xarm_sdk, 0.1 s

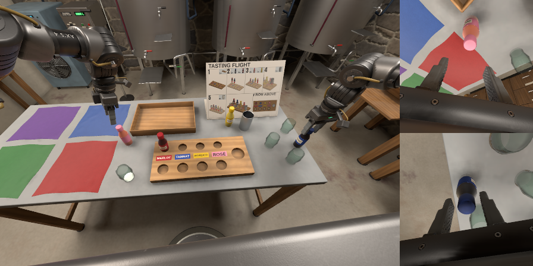R 492 -550 114, 0 0 -100, -9 100 0, 45. L 606 307 189, -15 25 -96, -86 -50 0, 60. Base. Camera 126 -9 617, 63 -7 -77, -12 -99 0
right.set_servo_cartesian([492.2, -550.2, 113.6, -179.9, 0.1, -175.1])
right.set_gripper_position(345)
left.set_servo_cartesian([605.5, 307.4, 188.5, -180.0, 17.1, -59.7])
left.set_gripper_position(465)
base.move(0.0, 0.0, 0.0)

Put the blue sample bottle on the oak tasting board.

right.set_servo_cartesian([492.5, -549.6, 113.3, -180.4, 0.2, -175.1])
right.set_gripper_position(284)
left.set_servo_cartesian([605.3, 307.6, 188.4, -180.0, 17.1, -59.7])
